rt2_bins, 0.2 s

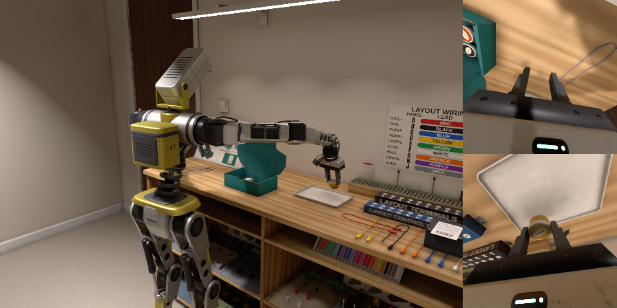R 552 -520 86, 23 -8 -97, 30 95 -1, 43. L 449 164 136, 16 -11 -98, 4 99 -10, 40. Base. Camera -1011 -1020 647, 79 55 -26, 57 -82 -1

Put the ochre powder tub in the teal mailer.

0 112 159 136 129 128 133 178 128 128 128 128 128 128 163 128 128 128
